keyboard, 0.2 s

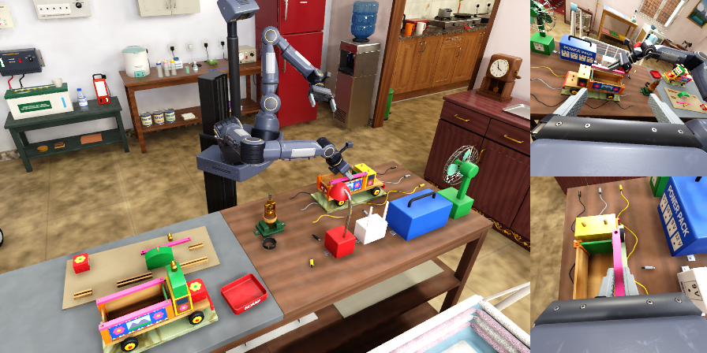R 370 833 1335, 58 77 26, 41 0 -91, 15. L 290 638 1675, 12 40 -91, -92 -31 -25, 110. Base. Camera 995, 0 53 85, 100 0 0

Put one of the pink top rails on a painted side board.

R> a1 f5 w1 x15
